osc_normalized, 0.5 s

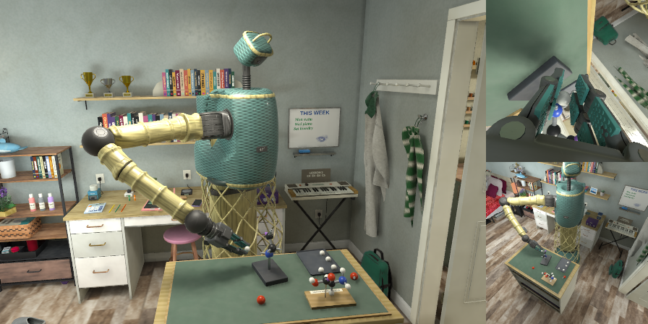R 484 -262 103, 10 77 -63, -51 58 63, 21. Camera 1572 -811 769, -86 44 -25, 46 89 -1

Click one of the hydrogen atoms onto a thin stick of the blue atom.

[0.163, 0.134, -0.040, 0.131, -0.108, -0.019, 1.00]
